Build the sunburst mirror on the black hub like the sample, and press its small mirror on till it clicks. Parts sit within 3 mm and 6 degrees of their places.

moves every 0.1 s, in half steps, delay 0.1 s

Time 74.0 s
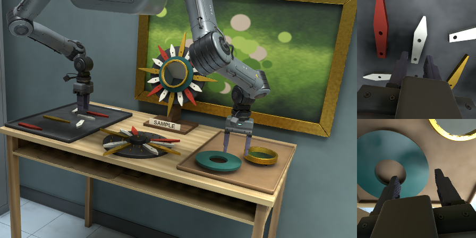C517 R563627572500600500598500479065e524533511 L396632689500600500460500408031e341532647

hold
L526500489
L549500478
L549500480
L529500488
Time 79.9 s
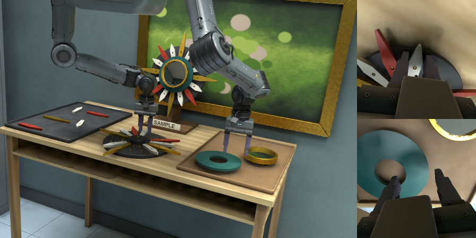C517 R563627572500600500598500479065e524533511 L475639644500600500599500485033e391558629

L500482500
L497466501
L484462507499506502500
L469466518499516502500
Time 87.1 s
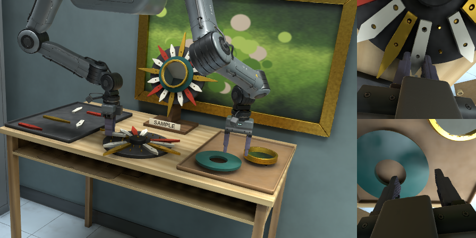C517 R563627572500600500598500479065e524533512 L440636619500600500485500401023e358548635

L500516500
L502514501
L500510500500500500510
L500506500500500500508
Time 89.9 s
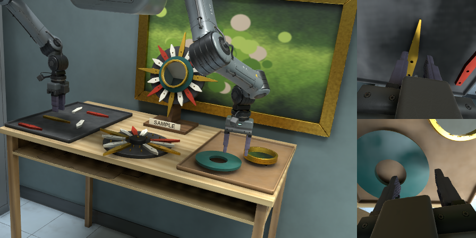C517 R563627572500600500598500479065e524533511 L372630668500600500461500408031e323503652

L482510512
L493506506
hold
hold
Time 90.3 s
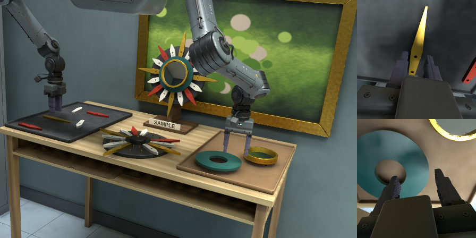C517 R563627572500600500598500479065e524533512 L368632671500600500460500408031e323503652

hold
L498516499500502500500
L498534499
L501540498
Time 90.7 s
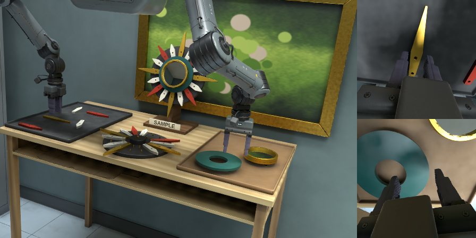C517 R563627572500600500598500479065e524533512 L368634671500600500459500409031e324504652

L501534498
L500524500
L500514500500500500485
L500506500
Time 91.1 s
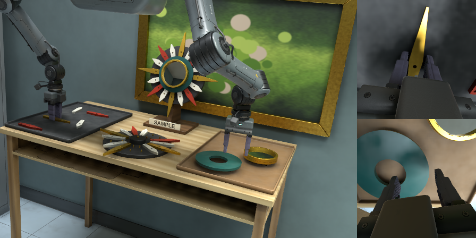C517 R563627572500600500598500479065e524533512 L368641671500600500459500409031e326511650

hold
hold
hold
hold
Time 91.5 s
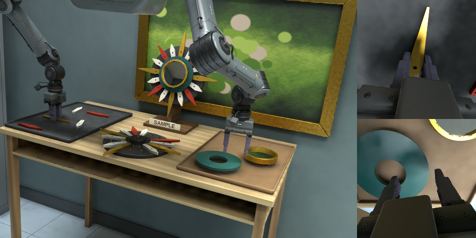C517 R563627572500600500598500479065e524533512 L368641671500600500459500409023e326511649

L500498500
L500482500
L502464501502500501490
L514454497500496500500
L533456492500488500500
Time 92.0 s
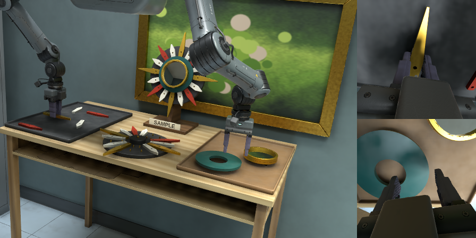C517 R563627572500600500598500479065e524533511 L369636671500600501460500408023e325508650

L558462484500480500500
L577470479500474500500
L596480475498466499500
L610488472498462499500
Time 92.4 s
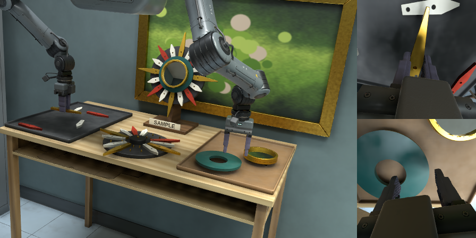C517 R563627572500600500598500479065e524533512 L383628667500600500476500403023e325508651

L614494472499460502500
L615500470499460502500
L614502472500460500500
L612500471500460500500
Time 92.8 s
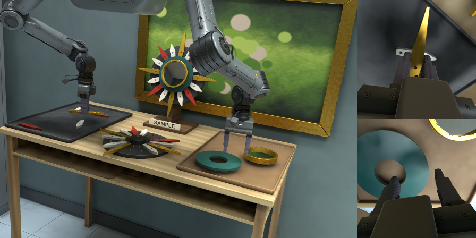C517 R563627572500600500598500479065e524533511 L405627661500600500502500400023e335526646

L612500471500460500500
L614500472500460500500
L612500471500460500500
L613500469500462500500
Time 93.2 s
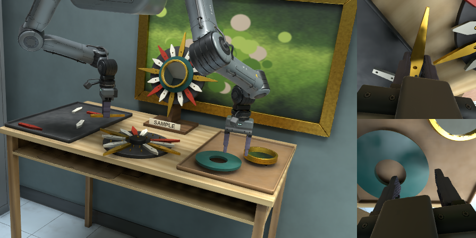C517 R563627572500600500598500479065e524533511 L433627654500600500536500407023e355545639

L613500469500460500500
L612500471500460500500
L612500471500460500500
L612500471502462501500
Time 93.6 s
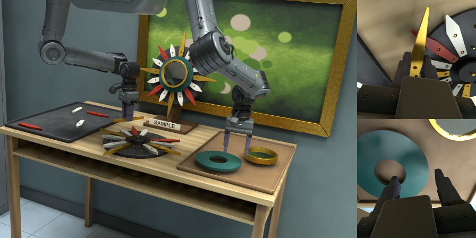C517 R563627572500600500598500479065e524533512 L457627647500600499562500422023e378556629

L603506474502464501500
L589512477501468498500
L571520483501474498500
L553526486501482498500
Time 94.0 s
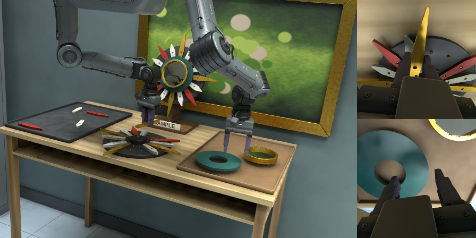C517 R563627572500600500598500479065e524533511 L477629642499600500579501439023e395558630

L533522492499488497500
L519516495498494499500
L507512498500498500500
L503510499
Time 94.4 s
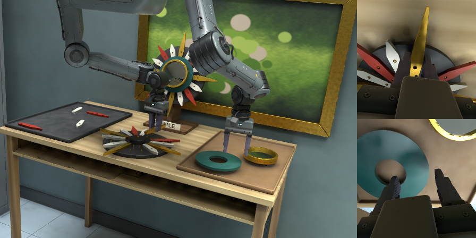C517 R563627572500600500598500479065e524533511 L486634639499600500585500447023e402557634

L498506499
hold
hold
hold
L499504502
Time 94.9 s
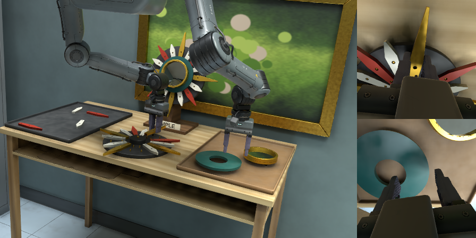C517 R563627572500600500598500479065e524533512 L486635639500600500585500447023e402557635

L499508502
L500512500
L500514500
L499512502
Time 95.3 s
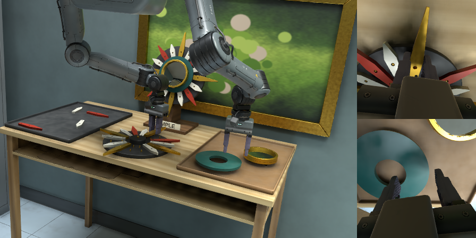C517 R563627572500600500598500479065e524533512 L486637639500600500585500447023e403557636

L500510500500500500510
L501506498500500500508
hold
L500500500
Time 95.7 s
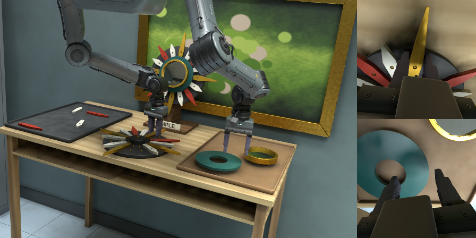C517 R563627572500600500598500479065e524533512 L486639639500600500585500447033e403557637

L500496500
L500482500
L499466502
L486462509500498500500
